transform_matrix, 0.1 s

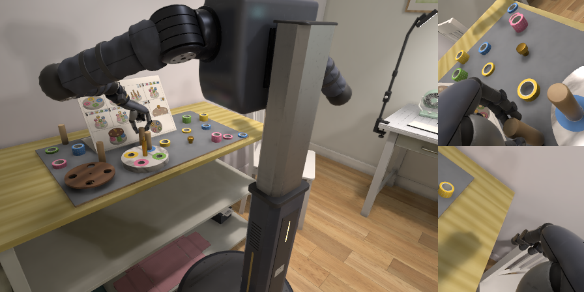R 354 -480 261, 0 0 -100, 100 0 0, 96, tips 15 -12 123, 21 106 124, 4 106 125, -13 107 122, -28 104 102. L 498 145 91, 0 0 -100, 9 100 0, 18, tips 15 -30 124, 24 -63 126, 6 -63 125, -9 -40 61, -21 -39 55. Base. Camera -491 569 550, 67 -59 -45, -64 -77 4
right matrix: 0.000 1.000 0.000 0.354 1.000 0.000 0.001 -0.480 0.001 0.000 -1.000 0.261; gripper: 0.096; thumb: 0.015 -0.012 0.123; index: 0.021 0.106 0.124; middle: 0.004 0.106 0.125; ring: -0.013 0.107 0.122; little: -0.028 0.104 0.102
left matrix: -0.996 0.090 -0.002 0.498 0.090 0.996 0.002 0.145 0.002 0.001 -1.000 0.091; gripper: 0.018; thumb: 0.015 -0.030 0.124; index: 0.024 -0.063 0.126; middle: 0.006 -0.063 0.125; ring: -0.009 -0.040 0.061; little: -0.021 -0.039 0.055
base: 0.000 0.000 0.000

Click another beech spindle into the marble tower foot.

right matrix: 0.000 1.000 0.000 0.354 1.000 0.000 0.000 -0.480 0.000 0.000 -1.000 0.261
left matrix: -0.997 0.082 -0.001 0.492 0.082 0.997 0.001 0.152 0.001 0.001 -1.000 0.114; gripper: 0.004; thumb: 0.016 -0.039 0.122; index: 0.023 -0.058 0.124; middle: 0.006 -0.059 0.123; ring: -0.009 -0.040 0.059; little: -0.020 -0.040 0.053
